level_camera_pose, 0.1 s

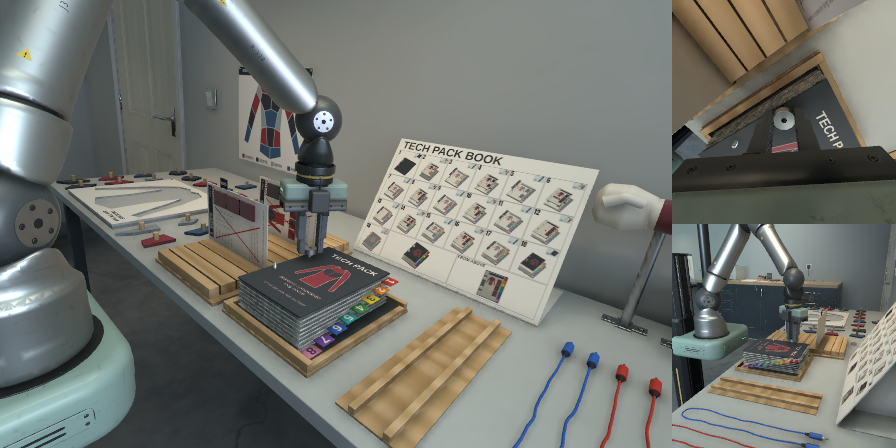R -26 261 624, 0 100 0, 94 0 33, 23. Camera 349, 3 33 95, 100 -8 0
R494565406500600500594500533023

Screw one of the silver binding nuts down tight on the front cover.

R494566406500600500600500495001
